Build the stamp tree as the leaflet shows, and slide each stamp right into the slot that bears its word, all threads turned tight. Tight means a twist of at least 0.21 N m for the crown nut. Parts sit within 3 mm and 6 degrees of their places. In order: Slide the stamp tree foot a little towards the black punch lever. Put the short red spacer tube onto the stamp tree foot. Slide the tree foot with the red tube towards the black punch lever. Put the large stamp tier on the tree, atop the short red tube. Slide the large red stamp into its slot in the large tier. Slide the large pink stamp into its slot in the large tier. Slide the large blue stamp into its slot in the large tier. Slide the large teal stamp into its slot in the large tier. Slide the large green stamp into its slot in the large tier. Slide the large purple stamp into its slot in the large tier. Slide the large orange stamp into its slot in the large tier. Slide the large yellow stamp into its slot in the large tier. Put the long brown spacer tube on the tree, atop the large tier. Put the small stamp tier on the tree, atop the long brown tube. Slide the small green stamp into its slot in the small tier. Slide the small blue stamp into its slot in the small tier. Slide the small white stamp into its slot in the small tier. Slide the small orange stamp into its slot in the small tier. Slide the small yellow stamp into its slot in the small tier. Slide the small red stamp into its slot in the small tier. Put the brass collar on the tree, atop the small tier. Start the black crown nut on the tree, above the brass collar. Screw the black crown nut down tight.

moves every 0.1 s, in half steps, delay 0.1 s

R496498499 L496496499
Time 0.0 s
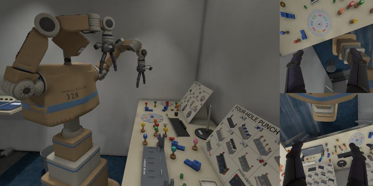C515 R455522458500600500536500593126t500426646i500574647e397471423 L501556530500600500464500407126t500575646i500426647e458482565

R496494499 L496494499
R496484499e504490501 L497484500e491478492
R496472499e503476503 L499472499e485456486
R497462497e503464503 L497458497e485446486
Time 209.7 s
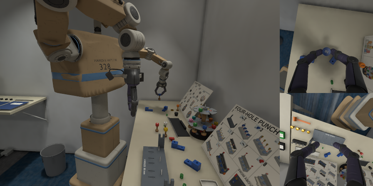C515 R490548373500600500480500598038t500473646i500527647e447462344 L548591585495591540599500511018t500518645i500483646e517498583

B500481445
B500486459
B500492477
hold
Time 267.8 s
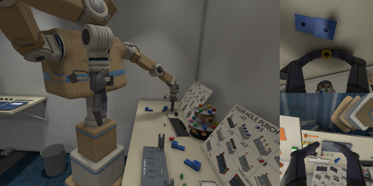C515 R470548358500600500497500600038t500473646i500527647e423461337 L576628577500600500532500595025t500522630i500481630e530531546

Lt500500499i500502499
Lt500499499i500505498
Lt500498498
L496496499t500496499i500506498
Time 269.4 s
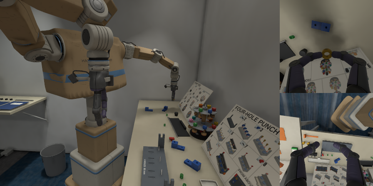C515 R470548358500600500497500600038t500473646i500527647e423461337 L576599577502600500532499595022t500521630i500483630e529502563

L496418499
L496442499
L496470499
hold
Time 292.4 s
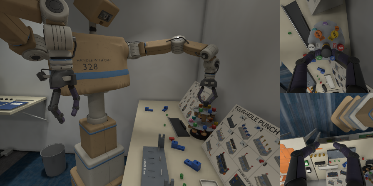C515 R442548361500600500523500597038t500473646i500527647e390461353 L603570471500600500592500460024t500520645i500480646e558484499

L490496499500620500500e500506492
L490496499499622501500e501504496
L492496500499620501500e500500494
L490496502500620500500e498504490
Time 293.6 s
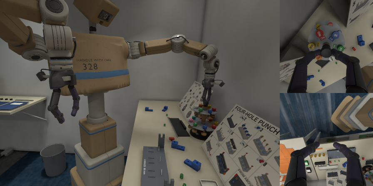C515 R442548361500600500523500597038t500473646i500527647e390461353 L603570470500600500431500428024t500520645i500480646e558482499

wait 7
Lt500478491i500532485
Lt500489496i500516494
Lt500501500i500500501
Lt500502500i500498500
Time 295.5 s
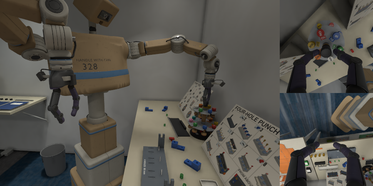C515 R442548361500600500523500597038t500473646i500527647e390461353 L603570470500600500451500413037t500527645i500473646e558483498

L493498502500386500500
L494496500500386500500
L496496502500382500500
L494496503500384500500
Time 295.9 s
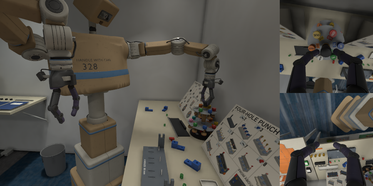C515 R442548361500600500523500597038t500473646i500527647e390461353 L603570470499600500532500405038t500527645i500473646e558487498

L494498503501384499500e500502494
L493498502501382499500
L494496500500384500500e500504489
L494496500500384500500e498502487
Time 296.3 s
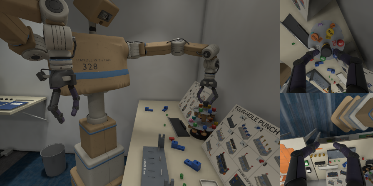C515 R442548361500600500523500597038t500473646i500527647e390461353 L603570470500600500593500462038t500527645i500473646e559487499

L494496500500384500500
L494496500500384500500e500500492
L494496503500384500500
L493496502500382500500e500502492
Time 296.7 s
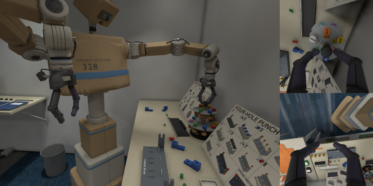C515 R442548361500600500523500597038t500473646i500527647e390461353 L603570470500600500594500534038t500527645i500473646e559487498

L494498503500384500500e501504493
L494496500500384500500e500498492
L494496500500382500500
L494496500500382500500e500504489
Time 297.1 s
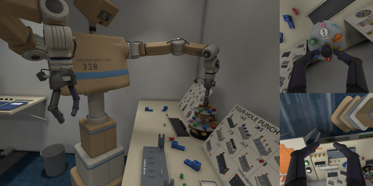C515 R442548361500600500523500597038t500473646i500527647e390461353 L603570470500600500526500596038t500527645i500473646e559487498

L494498503500384500500e498498493
L496496502500384500500
L496496502500384500500e501504490
L494496500500384500500
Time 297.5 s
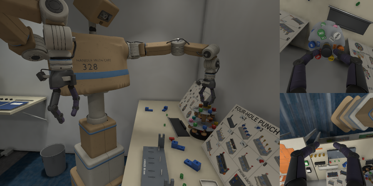C515 R441548361500600500523500597038t500473646i500527647e390461353 L603570470500600500454500589038t500527645i500473646e558487498

L493496502500384500500e500500494
L494498503500384500500
L494496503500384500500e501502496
L493498502500386500500
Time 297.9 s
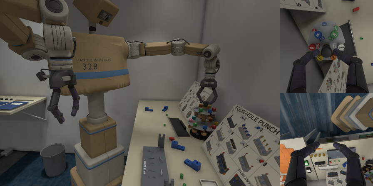C515 R442548361500600500523500597038t500473646i500527647e390461353 L603570470499600500403499525038t500527645i500473646e558488498

L494496500501384499500
L496496502501414499500
L496498502500458500500
hold
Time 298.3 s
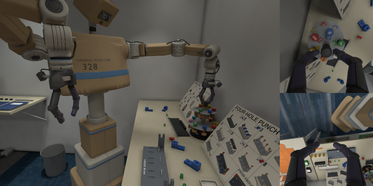C515 R442548361500600500523500597038t500473646i500527647e390461353 L603570470500600500410500456038t500527645i500473646e558490497

L493496502
hold
hold
Li500501500
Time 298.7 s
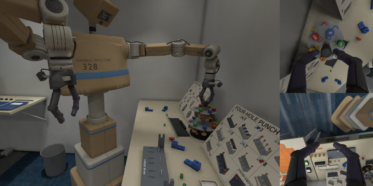C515 R442548361500600500523500597038t500473646i500527647e390461353 L603570470499600500411500455038t500527645i500473646e559490497

Lt500496500i500505500
hold
Li500505500
Lt500496500i500505500
Lt500496501i500499500
Li500499500
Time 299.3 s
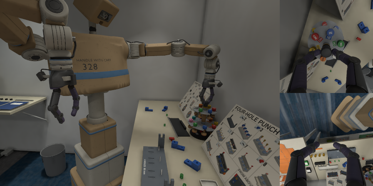C515 R442548361500600500523500597038t500473646i500527647e390461353 L603570470499600500410500455028t500522646i500477647e559490497

Lt500496498i500510497
Lt500487494i500523491
Lt500479490i500534484
Lt500478490i500533484
L494496500499530499500i500533484
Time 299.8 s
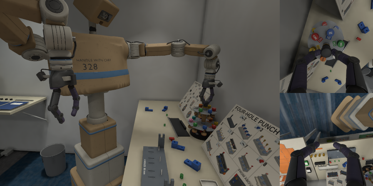C515 R442548361500600500523500597038t500473646i500527647e390461353 L603570470499600500410500455024t500520645i500480646e559490497

L494496500500576497500
L494496500501608499500
L494496500500618500500
L494496500500620500500e499480499
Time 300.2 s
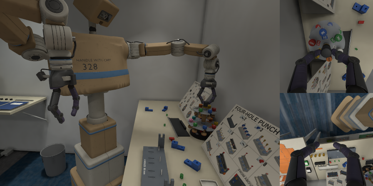C515 R441548361500600500523500597038t500473646i500527647e390461353 L603570470500600500401500511024t500520645i500480646e559488498

L494496500500622500500
L494496500500618500500
L494496500500620500500
L494496500500620500500e498496493
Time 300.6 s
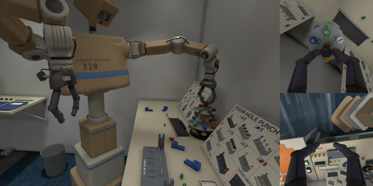C515 R442548361500600500523500597038t500473646i500527647e391461353 L603570470500600500444500583024t500520645i500480646e558484499

L496496499501620499500e500504492
L496496499501620499500
L494496500500618500500e498502490
L494496500500620500500e498504490
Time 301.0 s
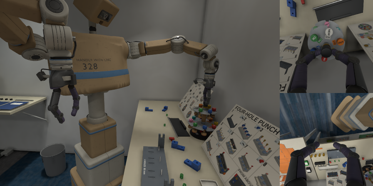C515 R442548361500600500523500597038t500473646i500527647e390461353 L603570471501600500528499596024t500520645i500480646e558483499

L496496499500622500500e500506492
L494496497500620500500e501508493
L493496499500620500500
L494496497500620500500e500502492
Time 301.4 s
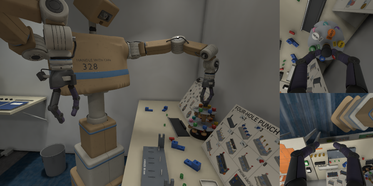C515 R442548361500600500523500597038t500473646i500527647e390461353 L603570471500600500592500540024t500521645i500480646e558484499

L494496497501618499500
L493496499501620499500e498504490
L493496499500618500500e500510492
L493496499500618500500
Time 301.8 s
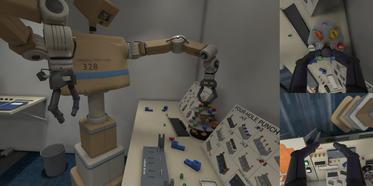C515 R442549361500600500523500597038t500473646i500527647e390461353 L603571471501600501590500456024t500521645i500480646e558483499

L493496499500620500500e500506492
L493496499500622500500
L493496499500618500500e498508487
L493496499500622500500
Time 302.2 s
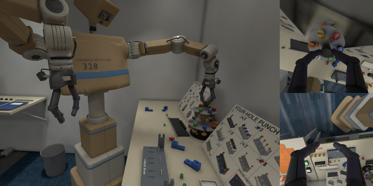C515 R442548361500600500523500597038t500473646i500527647e390461353 L603571470501600500513500401024t500520645i500480646e558484499

L493496499500620500500
L493496499500606500500e498498490
L493496499500588500500
L493496499500558500500
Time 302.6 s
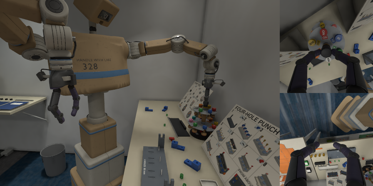C515 R442548361500600500523500597038t500473646i500527647e390461353 L603571470500600500446500416024t500520645i500480646e558482499

L493496499500528500500
hold
hold
L494496500500500500500
hold
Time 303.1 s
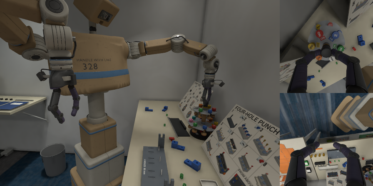C515 R442548361500600500523500597038t500473646i500527647e390461353 L603571470500600500430500428024t500520645i500480646e558482499

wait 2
Lt500483493i500527488
Lt500493498i500511497
Lt500501500i500499500
Lt500503500i500497500
Lt500505500i500496500
hold
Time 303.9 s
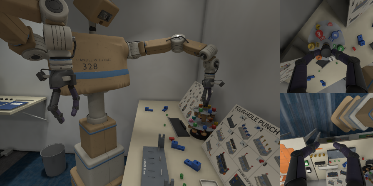C515 R441548361500600500523500597038t500473646i500527647e390461353 L603570470500600500430500429029t500522645i500477646e558482499

Lt500502500
Lt500501500i500499500
L496496502500494500500t500501501i500499500
L496496502500456500500t500502501i500498500
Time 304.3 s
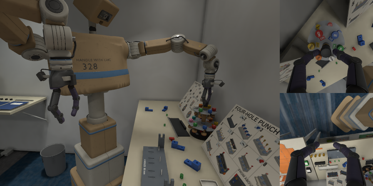C515 R442548361500600500523500597038t500473646i500527647e390461353 L603571470500600500431500428035t500526645i500474646e558482499

L496496502500412500500
L494498503500388500500
L494498503499384499500t500501500
L494496500499386499500
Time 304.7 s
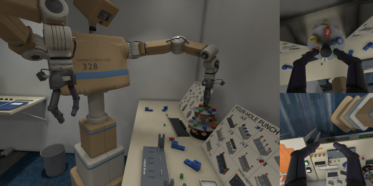C515 R442548361500600500523500597038t500473646i500527647e390461353 L603571470500600500486500401038t500527646i500473647e558484499

L494496500500382500500
L494496500500384500500
L494496500500386500500e498506487
L494498503500384500500
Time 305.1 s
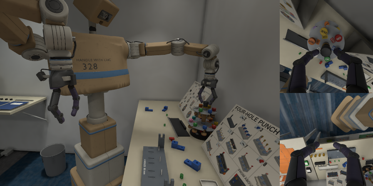C515 R442548361500600500523500597038t500473646i500527647e390461353 L603570470501600500566499425039t500528646i500472647e559487499

L496496502500386500500e501500490
L494498503500384500500
L494496500500382500500e500500489
L493496502500384500500
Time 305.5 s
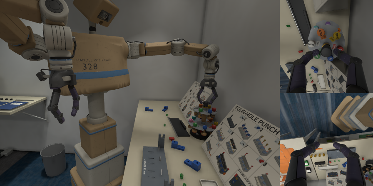C515 R442548361500600500523500597038t500473646i500527647e390461353 L603571470500600500600500498039t500528646i500472647e559488499

L494494500500384500500e500496492
L494498503500384500500
L494496500499384499500e498504493
L494496500499384499500e500504494
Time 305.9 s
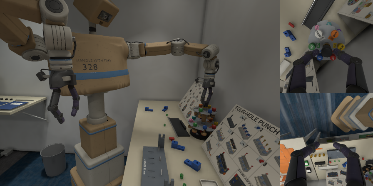C515 R441548361500600500523500597038t500473646i500527647e390461353 L603570470500600500567499574039t500528646i500472647e559487499

L494498503500384500500e501498493
L494498503499384501500
L494496500499384499500e497504492
L494496500500386500500e501502490
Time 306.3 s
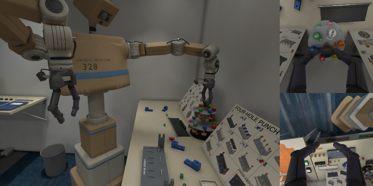C515 R442548361500600500523500597038t500473646i500527647e390461353 L603571470500600500488500599039t500528646i500472647e559487499

L496496502500384500500e501498490
L496496502499386499500
L494496500499384499500e500502497
L494498503500386500500
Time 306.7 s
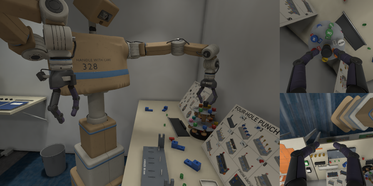C515 R442548361500600500523500597038t500473646i500527647e390461353 L603570470501600500418500557039t500528646i500472647e559487499

L496496502500384500500
L496496502500386500500e501508487
L493496502499392499500
L493496502499426499500
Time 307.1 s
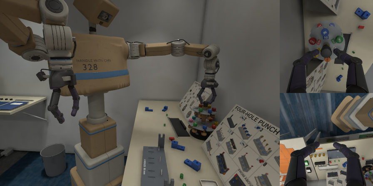C515 R442549361500600500523500597038t500473646i500527647e390461353 L603571470500600501403500477039t500528646i500472647e559489498

L494498503500470500500
L496498502
hold
hold
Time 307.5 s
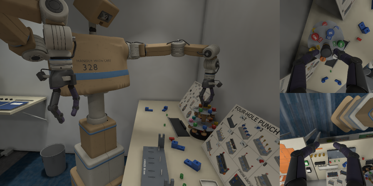C515 R442548361500600500523500597038t500473646i500527647e390461353 L603571470500600500411500455039t500528646i500472647e559489498

hold
Lt500495500i500505500
hold
Lt500495500i500505500
Lt500495500i500505500
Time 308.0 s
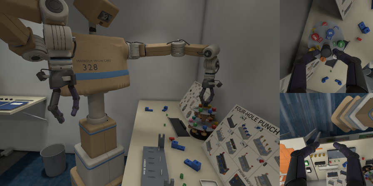C515 R442548361500600500523500597038t500473646i500527647e390461353 L603571470500600500411500455032t500524646i500476647e559489498

Lt500495500i500505500
Lt500499500i500501500
Lt500492497i500513496
Lt500483493i500526489
Lt500477489i500535482
Li500534483
L493496502500522500500t500477489i500534483
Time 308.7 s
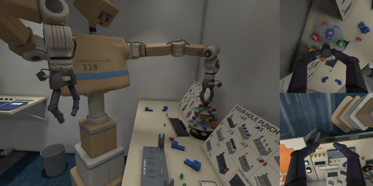C515 R442548361500600500523500597038t500473646i500527647e390461353 L603571470500600500410500455024t500520645i500479646e559489498

L494494500500568500500t500477490
L494494500500604500500e500480497
L494494500500620500500
L494494500500620500500
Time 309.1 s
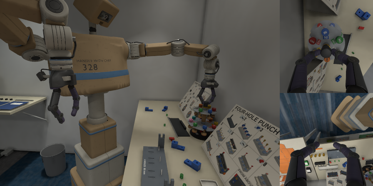C515 R442548361500600500523500597038t500473646i500527647e390461353 L603571470500600500400500496024t500520645i500479646e559488499

L494494500500620500500
L494494500500620500500
L496494499500618500500
L496494499500620500500e500502492
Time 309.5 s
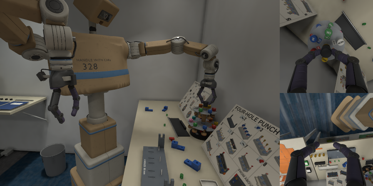C515 R442548361500600500523500597038t500473646i500527647e390461353 L603571470500600500433500574024t500520645i500479646e558484500

L496494499500618500500
L494496500500618500500e500504492
L494496497500618500500
L494494497500620500500e501508493
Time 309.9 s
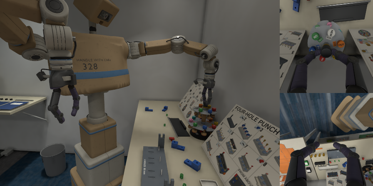C515 R442548361500600500523500597038t500473646i500527647e390461353 L603571471500600500513500599024t500520646i500480646e558484499

L494494497500620500500
L493496499500620500500e498502490
L494496497500622500500e500500492
L493494499500620500500e500506492
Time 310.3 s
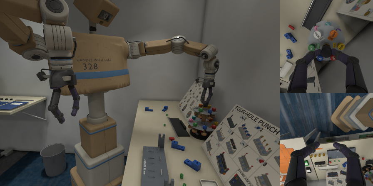C515 R442548361500600500523500597038t500473646i500527647e390461353 L603571471500600500585500553024t500520646i500480646e558484499

L493494499500618500500
L493496499500620500500e501506496
L491496498500620500500
L491494498500618500500e500506492
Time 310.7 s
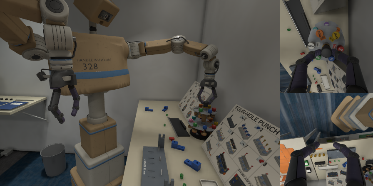C515 R442548361500600500523500597038t500473646i500527647e390461353 L603571471500600500595500469024t500520646i500480646e558484499

L491494498500620500500e500506492
L493496499500620500500e498502490
L493496499500620500500e500504492
L492494500500620500500
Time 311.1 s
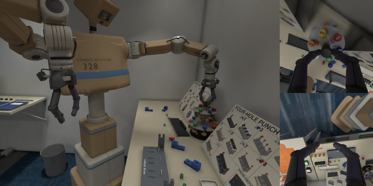C515 R442548361500600500523500597038t500473646i500527647e390461353 L603571470500600500527500404024t500520646i500480646e558484499

L492496500500618500500e498504490
L492496500500610500500
L492494500500594500500
L492496500500566500500
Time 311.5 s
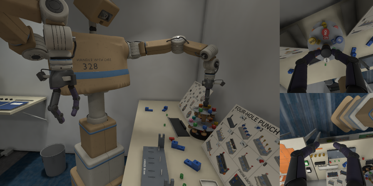C515 R442548361500600500523500597038t500473646i500527647e390461353 L603571470500600500456500410024t500520646i500479646e558483500

L493496502500532500500
hold
hold
Lt500481492i500528488
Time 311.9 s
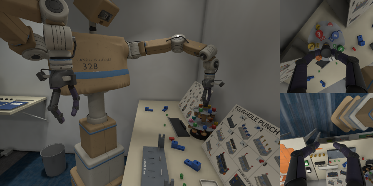C515 R442548361500600500523500597038t500473646i500527647e390461353 L603571470501600500430500428024t500520646i500479646e558482500

Lt500493498i500511497
Lt500501500i500499500
L493496502t500503500i500497500
Lt500505500i500496500
Lt500507500i500495500
Lt500505500
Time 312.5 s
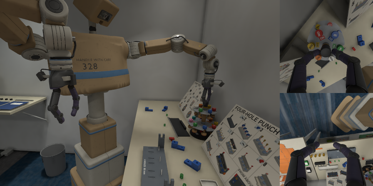C515 R441548361500600500523500597038t500473646i500527647e390461353 L603571470500600500431500428035t500525646i500474647e558482500

L497496500500500500500i500498500
L497496500500496500500
L496496502500458500500i500501500
L496496502500414500500
